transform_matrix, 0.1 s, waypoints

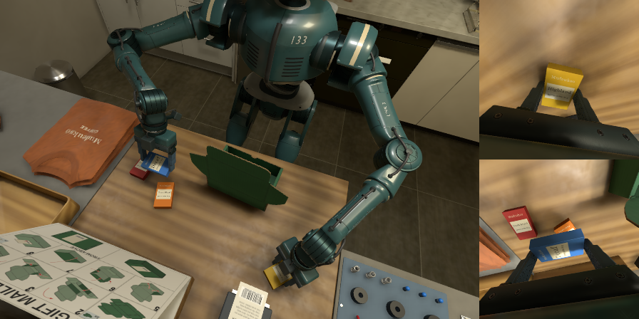R 500 -208 926, 30 3 -95, -6 100 1, 89. L 607 267 820, 19 -15 -97, 62 79 0, 55. Base. Camera 785 168 1594, -51 -19 -84, -42 91 5
right matrix: -0.953 -0.058 0.297 0.500 -0.052 0.998 0.027 -0.208 -0.298 0.010 -0.954 0.926; gripper: 0.089
left matrix: -0.762 0.618 0.195 0.607 0.600 0.786 -0.147 0.267 -0.244 0.005 -0.970 0.820; gripper: 0.055
base: 0.000 0.000 0.000

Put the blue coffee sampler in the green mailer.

right matrix: -0.965 -0.046 0.258 0.407 -0.043 0.999 0.018 -0.174 -0.258 0.006 -0.966 0.926; gripper: 0.087
left matrix: -0.761 0.619 0.195 0.608 0.602 0.785 -0.145 0.266 -0.243 0.007 -0.970 0.819; gripper: 0.054
